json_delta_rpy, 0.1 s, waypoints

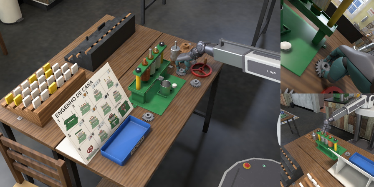R 735 -230 27, 0 0 -100, 100 -3 0, 22, tips 15 28 122, 24 66 123, 5 65 123, -8 29 64, -17 31 56. Base. Camera 215 1208 1324, 35 -62 -70, -87 -49 0

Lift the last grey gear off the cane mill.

{"arm": {"position": {"x": -0.6, "y": 0.1, "z": -1.3}, "rotation": {"roll": -0.2, "pitch": 0.2, "yaw": 0.1}, "grip": 0.09, "thumb": {"thumb_x": 1.0, "thumb_y": 12.0, "thumb_z": -4.0}, "index": {"index_x": -1.5, "index_y": -7.5, "index_z": -1.5}, "middle": {"middle_x": 0.0, "middle_y": -6.0, "middle_z": -2.0}, "ring": {"ring_x": -0.3, "ring_y": -0.6, "ring_z": -0.9}, "little": {"little_x": 0.8, "little_y": -0.8, "little_z": 0.9}}, "base": {"forward": -0.6, "left": 0.0, "turn_left": 0.0}}
